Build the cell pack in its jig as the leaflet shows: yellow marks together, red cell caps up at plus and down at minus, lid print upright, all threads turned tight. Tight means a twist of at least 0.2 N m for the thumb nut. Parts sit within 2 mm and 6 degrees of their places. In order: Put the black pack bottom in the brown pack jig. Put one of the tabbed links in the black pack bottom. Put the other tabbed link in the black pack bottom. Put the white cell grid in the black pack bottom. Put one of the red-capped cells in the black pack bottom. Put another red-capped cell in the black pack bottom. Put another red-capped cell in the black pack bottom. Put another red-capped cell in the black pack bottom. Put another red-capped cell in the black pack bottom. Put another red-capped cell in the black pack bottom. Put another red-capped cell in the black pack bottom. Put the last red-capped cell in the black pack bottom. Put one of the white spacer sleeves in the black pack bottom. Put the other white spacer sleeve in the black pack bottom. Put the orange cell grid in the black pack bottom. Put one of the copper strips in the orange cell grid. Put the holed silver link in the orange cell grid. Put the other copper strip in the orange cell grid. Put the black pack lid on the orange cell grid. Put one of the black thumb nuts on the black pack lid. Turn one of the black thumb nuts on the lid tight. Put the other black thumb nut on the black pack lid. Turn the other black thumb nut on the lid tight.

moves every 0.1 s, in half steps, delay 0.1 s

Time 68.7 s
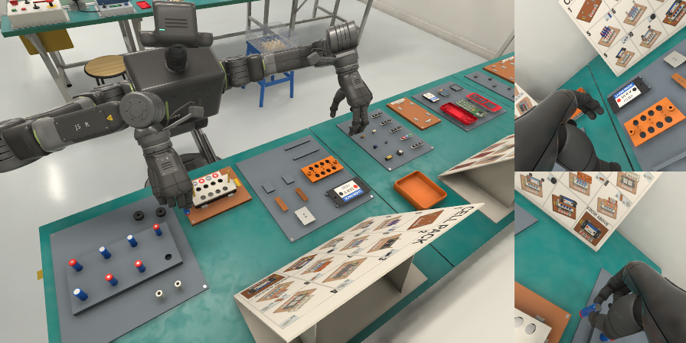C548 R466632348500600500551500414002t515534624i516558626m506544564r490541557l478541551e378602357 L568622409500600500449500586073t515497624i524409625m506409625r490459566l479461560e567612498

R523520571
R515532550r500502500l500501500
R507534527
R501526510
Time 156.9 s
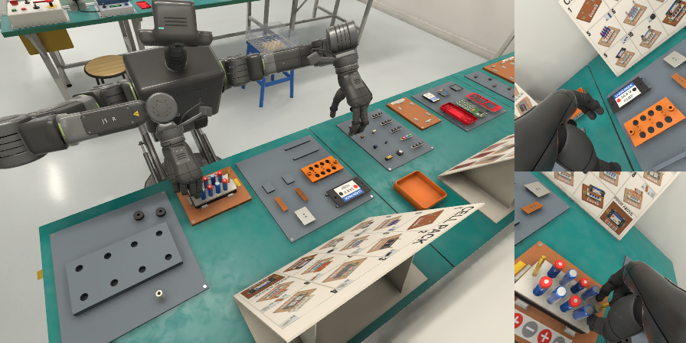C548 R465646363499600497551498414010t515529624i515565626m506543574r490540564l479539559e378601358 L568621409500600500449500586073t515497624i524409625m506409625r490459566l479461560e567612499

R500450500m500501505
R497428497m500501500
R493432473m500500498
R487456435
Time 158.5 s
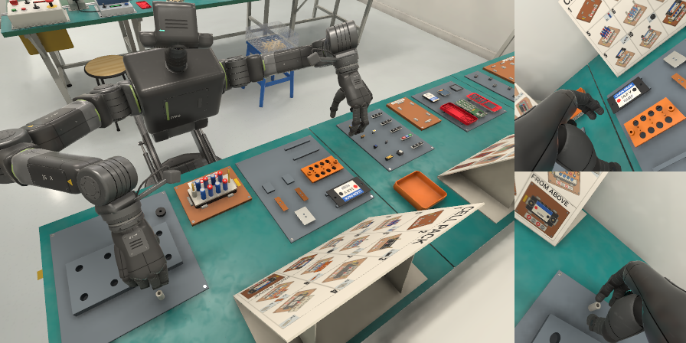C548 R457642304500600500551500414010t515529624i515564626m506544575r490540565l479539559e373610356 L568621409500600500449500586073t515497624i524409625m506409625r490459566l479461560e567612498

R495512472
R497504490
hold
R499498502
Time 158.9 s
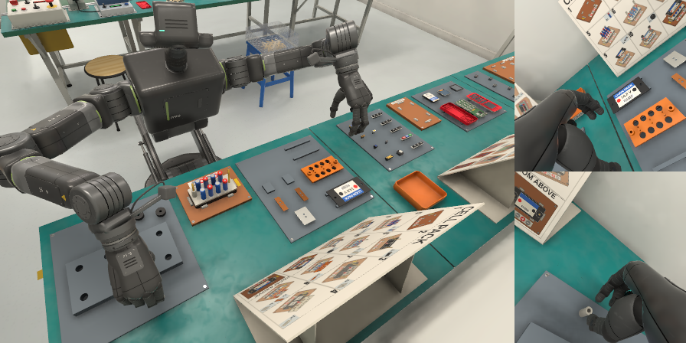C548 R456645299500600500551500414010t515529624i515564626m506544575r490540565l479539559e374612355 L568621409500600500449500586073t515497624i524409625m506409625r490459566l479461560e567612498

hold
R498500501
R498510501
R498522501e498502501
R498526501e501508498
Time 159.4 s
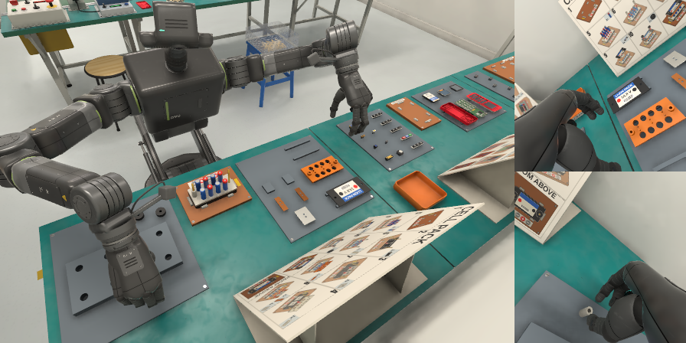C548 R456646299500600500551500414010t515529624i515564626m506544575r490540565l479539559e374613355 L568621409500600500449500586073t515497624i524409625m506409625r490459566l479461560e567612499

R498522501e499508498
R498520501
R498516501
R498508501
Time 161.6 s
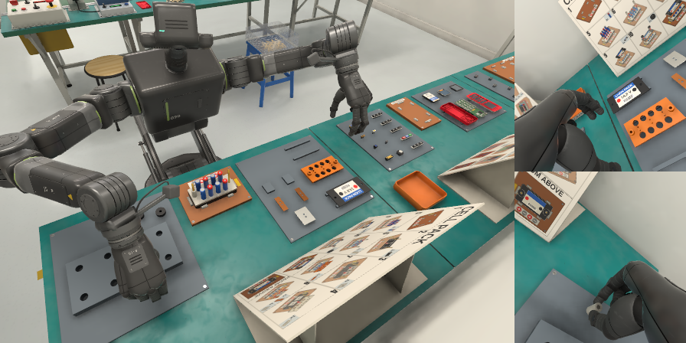C548 R459646305500600500551500414001t515535624i516557625m506544568r491540560l479540554e373611355 L568621409500600500449500586073t515497624i524409625m506409625r490459566l479461560e567612498

R538470596m500500497r499501498l500501498e516472504
R538474597e519474503
R539474599m500500497r500501499e525476502
R536476598r500501499l500501499e532474502
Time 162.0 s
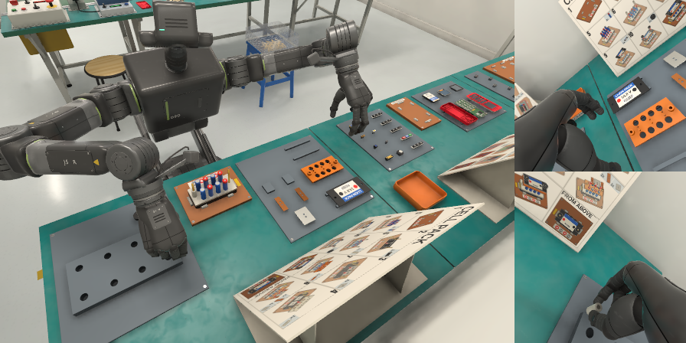C548 R466640324500600499551499414001t515535624i516557625m506544565r490541558l479541552e376606356 L568621409500600500449500586073t515497624i524409625m506409625r490459566l479461560e567612498

R539474599e538470504
R537474600e539466506
R537478600m500501499r500501499
R538478597
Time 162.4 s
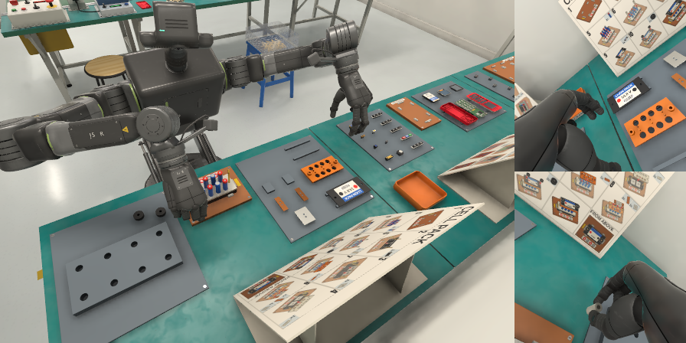C548 R473636341500600499551499414001t515535624i516557625m506544563r490541557l478542551e382601357 L568622409500600500449500586073t515497624i524409625m506409625r490459566l479461560e567612498

R538482597
R538482597
R535484592e556468516
R530488583e555470519
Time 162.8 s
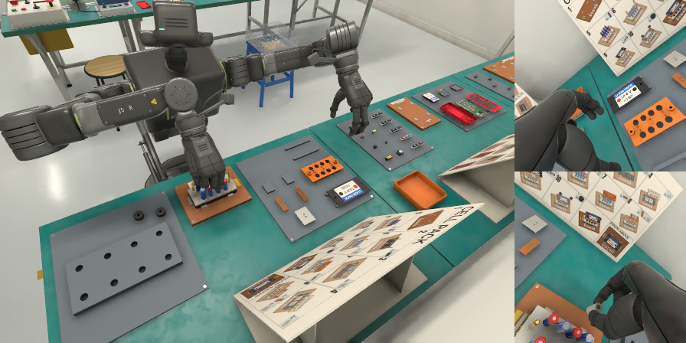C548 R481632360500600499551499414001t515535624i516557625m506545563r490542556l478542551e393595359 L568622409500600500449500586073t515497624i524409625m506409625r490459566l479461560e567612499

R523494564e543478515
R515502548
R508504529
hold
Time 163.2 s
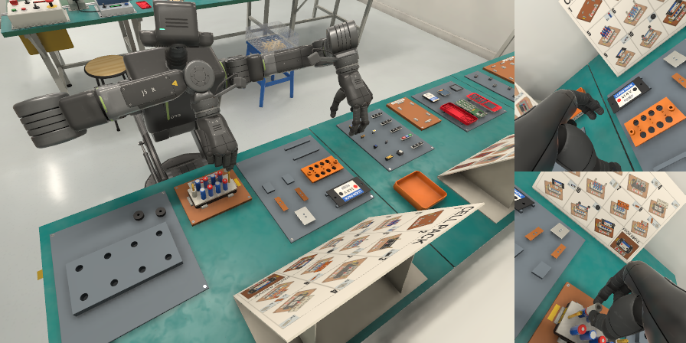C548 R487632375500600499551500414001t515535624i516557625m506545563r490542556l478542551e403590363 L568621409500600500449500586073t515497624i524409625m506409625r490459566l479461560e567612498

hold
R498498501
hold
hold
R499500504498500499500
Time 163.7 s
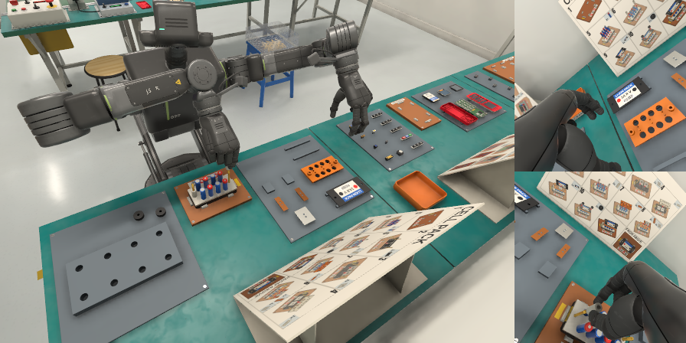C548 R487632376500600500551500414001t515535624i516557625m506545563r490542556l478542551e403590363 L568622409500600500449500586073t515497624i524409625m506409625r490459566l479461560e567612498

R500502506493500498500
R499504504
R498504499
R497506497
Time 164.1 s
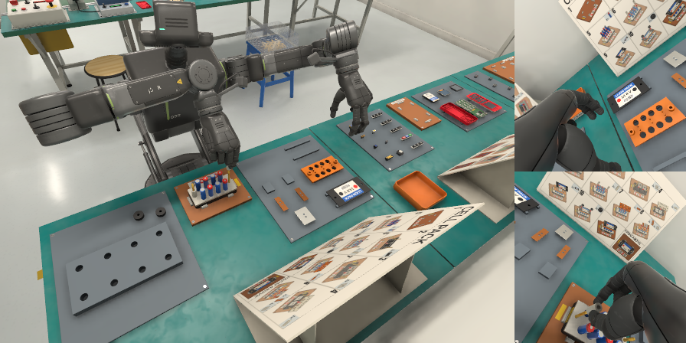C548 R488633376501600497551497414001t515535624i516557625m506545563r490542556l478542551e404590363 L568621409500600500449500586073t515497624i524409625m506409625r490459566l479461560e567612498

R497506497
R496504499
hold
hold
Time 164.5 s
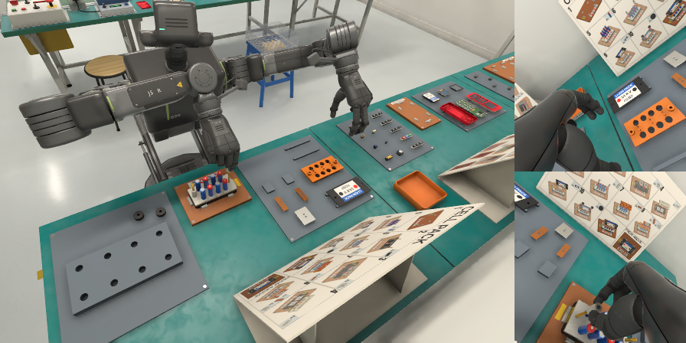C548 R487634376501600497551497414001t515535624i516557625m506545563r490542556l478542551e403590362 L568621409500600500449500586073t515497624i524409625m506409625r490459566l479461560e567612498

R498498501
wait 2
R499508502
R499520502
R499536502
R496542501499500498500
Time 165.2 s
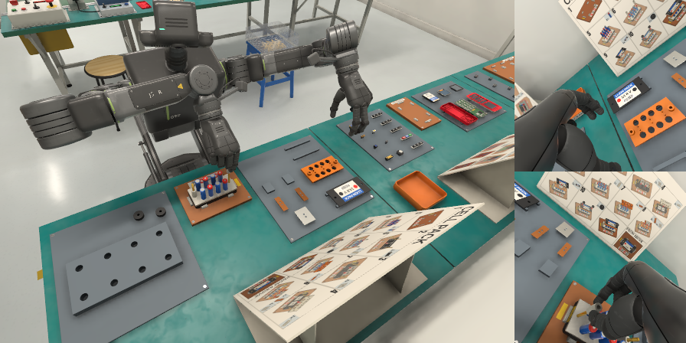C548 R488636376501600497551497414001t515535624i516557625m506545563r490542556l478542551e404591362 L568621409500600500449500586073t515497624i524409625m506409625r490459566l479461560e567612498

R496540501
R498532501e502514493
R498524501e503508497
R498514501
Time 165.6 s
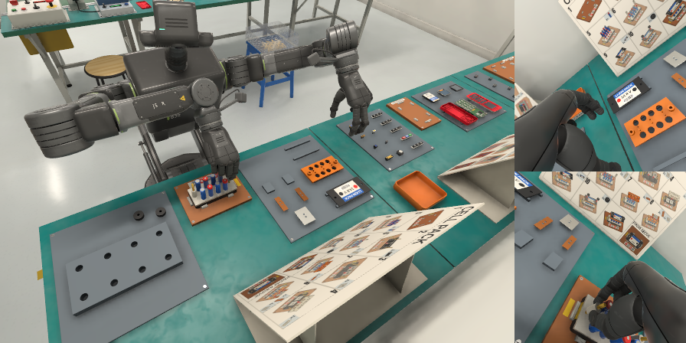C548 R488645376501600497551496414001t515535624i516557625m506545563r490542556l478542551e404595360 L568622409500600500449500586073t515497624i524409625m506409625r490459566l479461560e567612498

hold
hold
hold
hold
hold
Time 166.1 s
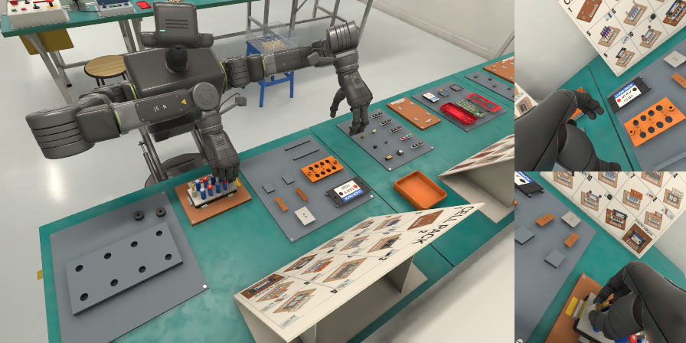C548 R488647376502600496551496414001t515535624i516557625m506545563r490542556l478542551e405595360 L568621409500600500449500586073t515497624i524409625m506409625r490459566l479461560e567612498

hold
hold
R496500501
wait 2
Rt501508498i501492498r500501500
Rt500503499i500497499
Rt500499500i500501500r500499500
Rt500499500r500499500
Rt500498500i500502500
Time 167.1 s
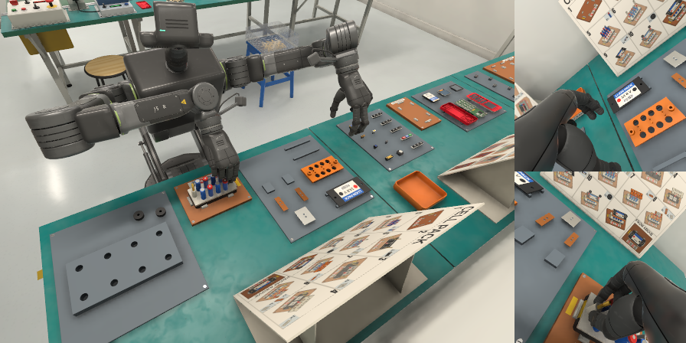C548 R487647376502600496551496414003t515534624i516558626m506545563r490542556l478542551e404595360 L568622409500600500449500586073t515497624i524409625m506409625r490459566l479461560e567612498

Rt500498500i500502500
Rt500496500i499504500
Rt500497500i499505500m500500502r500499502l500499501
Rm500497504r500498503l500498504
Rm500499504r500499506l500499503
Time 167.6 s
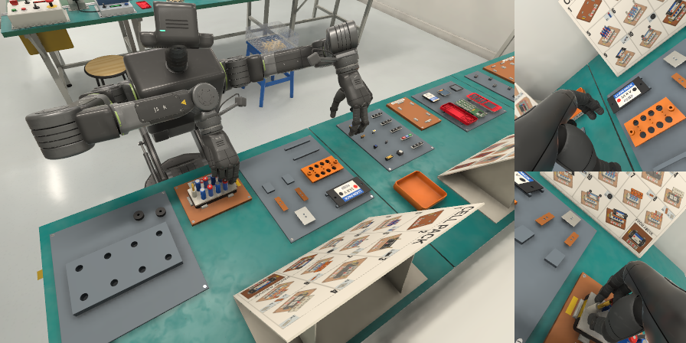C548 R487647376501600497551496414009t515530624i515562626m506545563r491541557l478541551e404595360 L568621409500600500449500586073t515497624i524409625m506409625r490459566l479461560e567612498

R498494501m500499507l501499505 L496502499
R498478501r500500503 L486520485
R496458499m500501504r500500502l500499504 L475544469
R488438495m500500502r500500502l500500502 L467568455
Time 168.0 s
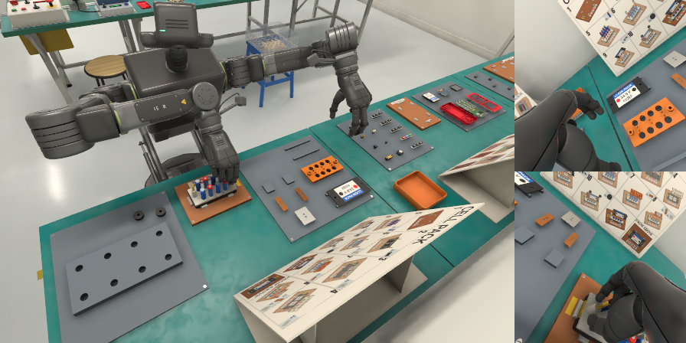C548 R487644376501600496551496414010t515529624i515565626m507543571r491540563l479539557e404594360 L567624408500600500449500586073t515497624i524409625m506409625r490459566l479461560e568613497

R477430485m500500502r500500502 L464580450e505512472
R450442468r499500502l500500501 L465580453
R423460450m500500502e412502494 L469568461500500500500
R406474440502500501500r500500501e391512494 L476554471
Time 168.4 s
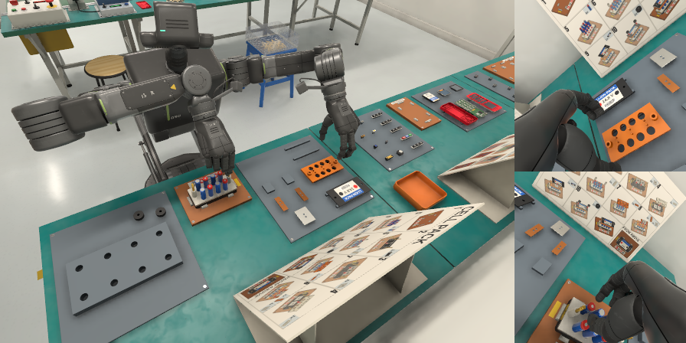C548 R481633371501600496551496414010t515529624i515565626m507543573r490540565l478539559e392592360 L561640398500600500449500586073t515497625i524409625m506409625r490459566l479461560e568616492

R404476441 L483536482
R404480441 L492520492
R406480440
R405482438 L498498501
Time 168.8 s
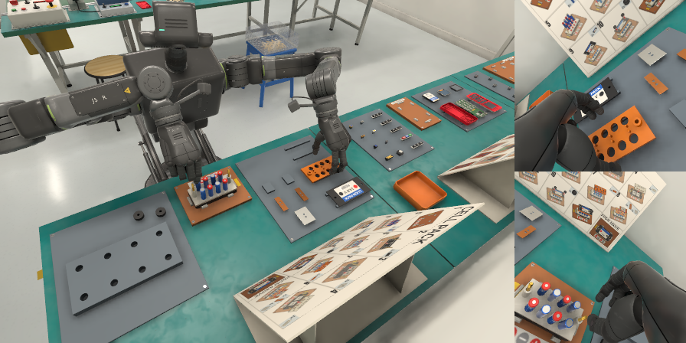C548 R462629359501600498551497414010t515529624i515565626m507543574r490540566l478539560e371597361 L558647395500600500449500586073t515497625i524409625m506409625r490459566l479461560e569617490

R405482438502500501500
R406482440e413534523
R406482440e420532527
R406482440e429532529
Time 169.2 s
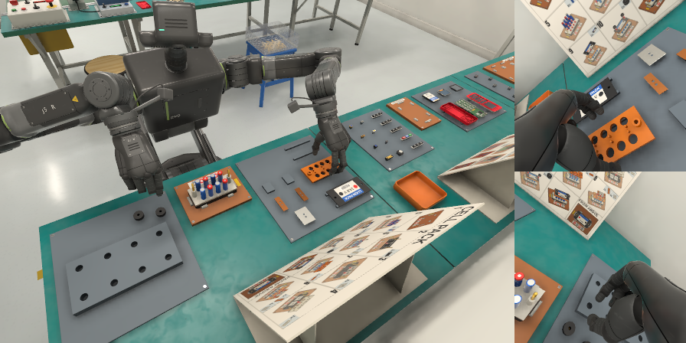C548 R446626348501600499551499414010t515529624i515565626m507543574r490540566l478539560e357603364 L558647395500600500449500586073t515497625i524409625m506409625r490459566l479461560e569617490

R406484440e439536527
R405484438501500502500e443534527
R406486440e451528527
R416490448
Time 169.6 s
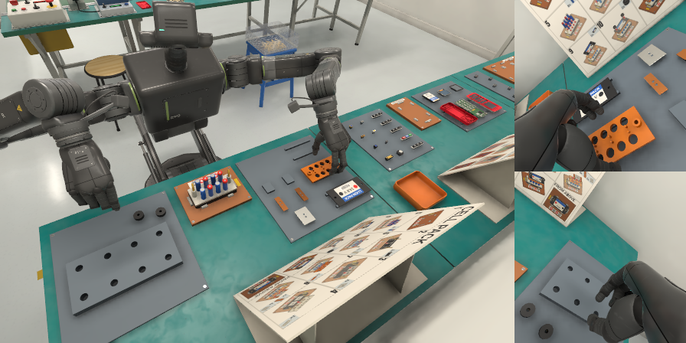C548 R424623334500600499551499414010t515529624i515565626m507543574r490540566l478539560e341611371 L558647394500600500449500586073t515497625i524409625m506409625r490459566l479461560e569617490

R428490455500500500500
R445494465
R460498475
R479500489
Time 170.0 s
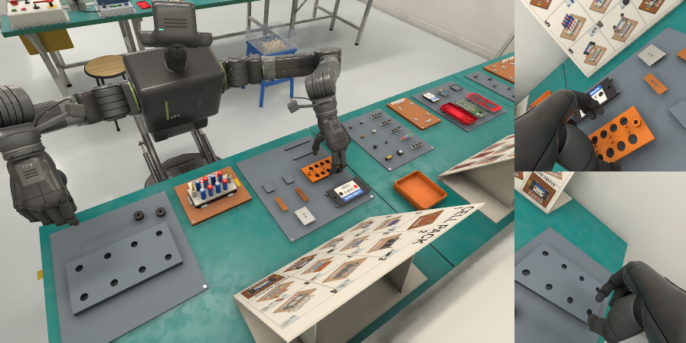C548 R411622325501600500551500414010t515529624i515565626m507543574r490540566l478539560e337615374 L558647394500600500449500586073t515497625i524409625m506409625r490459566l479461560e569617490

hold
R501498502
hold
hold
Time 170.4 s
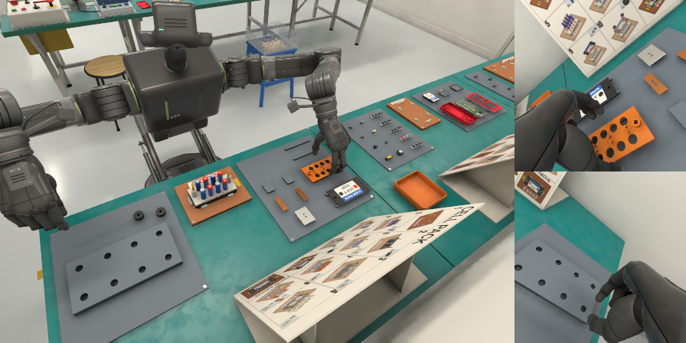C548 R409622324500600500551499414010t515529624i515565626m507543574r490540566l478539560e336615374 L558647394500600500449500586073t515497625i524409625m506409625r490459566l479461560e569617490

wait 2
R501496504 L501498502
hold
R501496504
hold
L501498502
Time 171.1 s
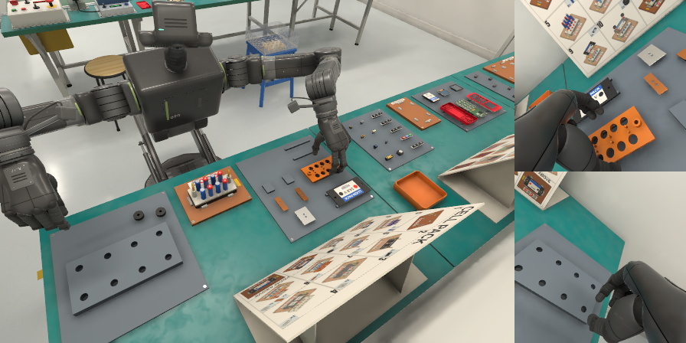C548 R410622324500600500551499414010t515529624i515565626m507543574r490540566l478539560e336615374 L558647394500600500449500586073t515497625i524409625m506409625r490459566l479461560e569617490

R501498502
Rt500498501i500502501
Rt500490502i500512502m499501509
Rt500476503i503526502m498514535
Rt500467499i507532499m497541547
Rt501470496i507526496m500559536
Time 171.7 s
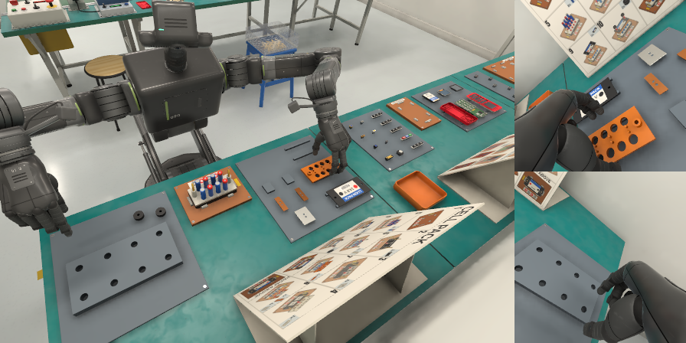C548 R410622324500600500551499414041t515511627i517586628m505549600r490540566l478539560e336615374 L558647394500600500449500586073t515497625i524409625m506409625r490459566l479461560e569617490

Ri506515496m502540515
Rm502523501
Rm501510499
hold
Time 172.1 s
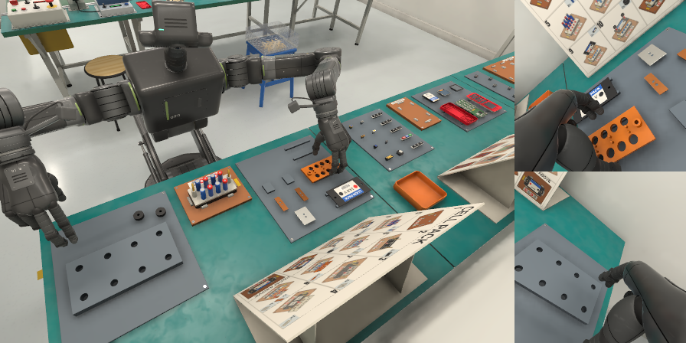C548 R410622324500600500551499414096t516488623i524602625m506604625r490540566l478539560e336615374 L558647394500600500449500586073t515497625i524409625m506409625r490459566l479461560e569617490

hold
Rt499509501i500498500m500496500 L501510502
Rt499515501i500493500m500490500 L501522504
Rt500516501i500491499m500487500 L501528504
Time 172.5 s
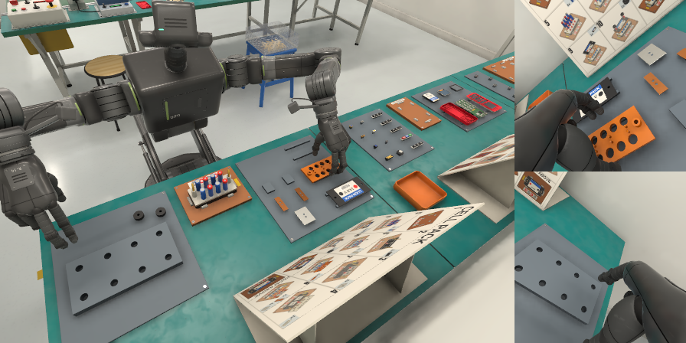C548 R410622324500600500551499414093t515493624i524599626m506604625r490540566l478539560e336615374 L558648394500600500449500586073t515497625i524409625m506409625r490459566l479461560e569617490

Rt500514500m500488500 L501524502
Rt500514500i500492499m500488500 L501520502
Rt500514500i500488500m500488500 L499516502
Rt500506500i500486500m500488500 L501510502
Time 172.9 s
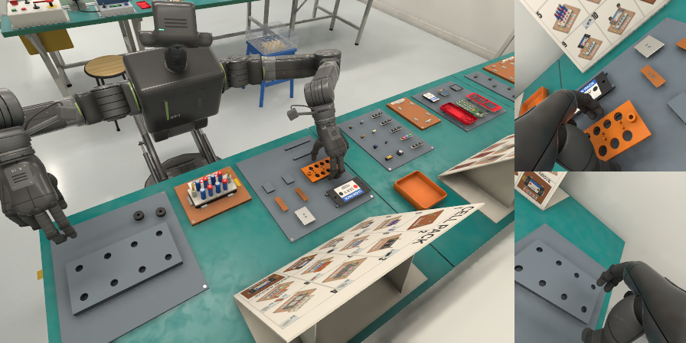C548 R410622324500600500551499414060t515512624i524588625m506587625r490540566l478539560e336615374 L558653395500600500449500586073t515497625i524409625m506409625r490459566l479461560e569619491

Rt500503500i500488500m500488500
Rt500502500i500495500m500495500
Ri500496500m500496500
Rt500503500
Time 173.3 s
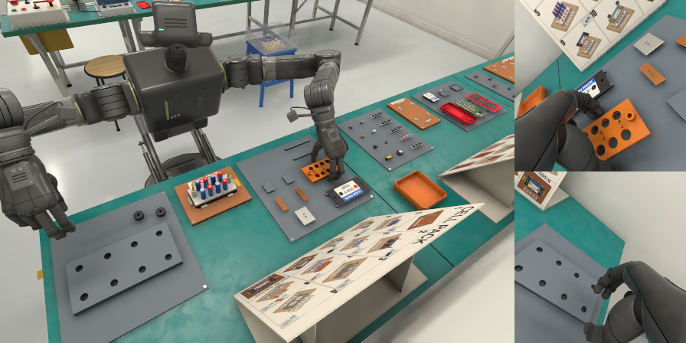C548 R410622324500600500551499414042t515518624i524575625m506575625r490540566l478539560e336615374 L559655395500600500449500586073t515497625i524409625m506409625r490459566l479461560e569620491

Rt500503500m500497500l501500499
Rt500501500i500500501m501500500l501500500 Lt500496500i500505500m500505500
Rt500506499i500497500m500497499r500500499l500500499
Rt500500501i500499500m500501500r499500500l500500501 Lt500496500i500505500m500505500
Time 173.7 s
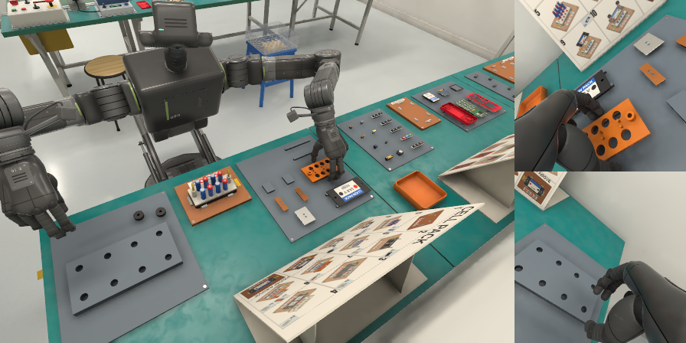C548 R410622324500600500551499414036t515521624i524573626m506572625r490540566l479539559e336615374 L559655395500600500449500586067t515495625i524413625m506413625r490459566l479461560e569620491

Rt500499500i500501499 Lt500496500i500505500m500505500
Ri500502500r500500501 Lt500496500i500505500m500505500
Rt500499500 Lt500496500i500505500m500505500
Lt500501500i500505500m500505500
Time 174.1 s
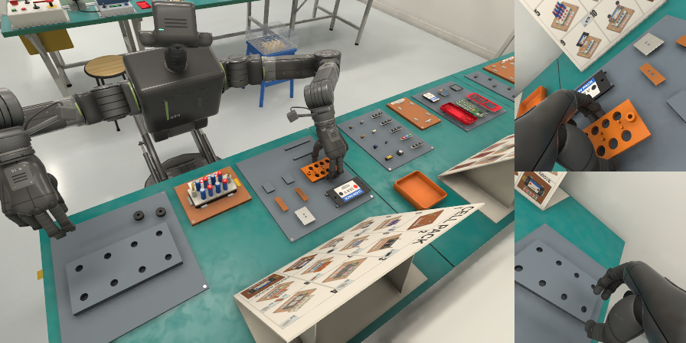C548 R410622324500600500551499414038t515521624i524573625m506573625r490540566l479539560e336615374 L559655395500600500449500586058t515491624i524418625m506418625r490459566l479461560e569620491

Rl500500499 Lt500498500i500501500m500501500
Lt500490500i500503500m500503500r500500499l500499498
Lt501483499i499506500m500506499r500500497l501500497
L497488503t501482498i499508499m500508498l501499497
L496470501t501482498i499510499m500510498r500500497l501499497
L480454495i500511499r500500497
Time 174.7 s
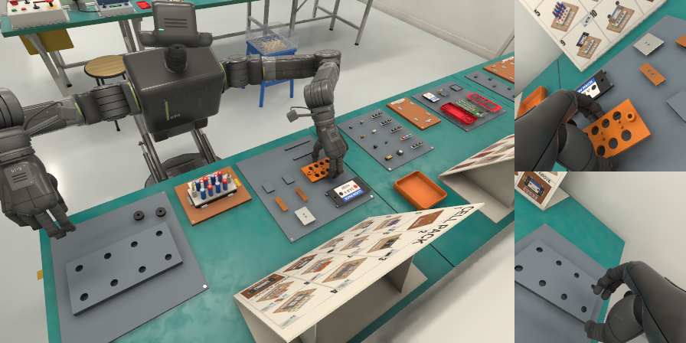C548 R410622324500600500551499414038t515520625i524574625m506573625r490540566l479539559e336615374 L558654395500600500449500586055t515489625i523419626m506419625r490459563l479461557e569620491

L450450484l500500498
L420456478r500500497l500500498e492464446
L404462472
L399464471r500499497l500499498
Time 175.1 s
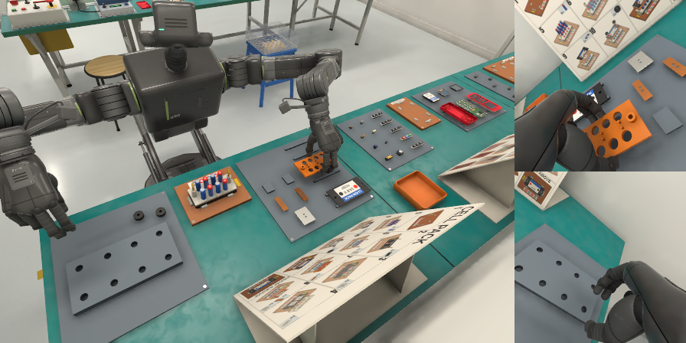C548 R410622324500600499551499414038t515520625i524574625m506573625r490540566l479539559e336615374 L550646392500600500449500586055t515489625i524420625m507419625r490460560l479460554e568615484

L395466470
L395468472
L395470470r499499499l500499499e463458417
L397474469e458458418
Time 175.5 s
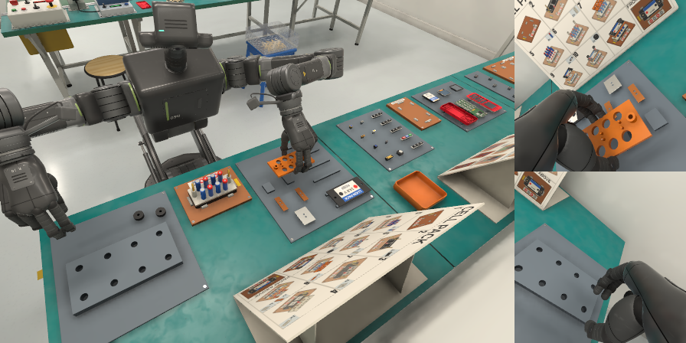C548 R410622324500600500551499414038t515520625i524574625m506573625r490540566l479539559e336615374 L526638385500600500449500586055t515489625i524420625m507419625r490459557l479459552e562606465

L395476470e449460416
L395480470r500499499e443464418
L395480470
L395484470
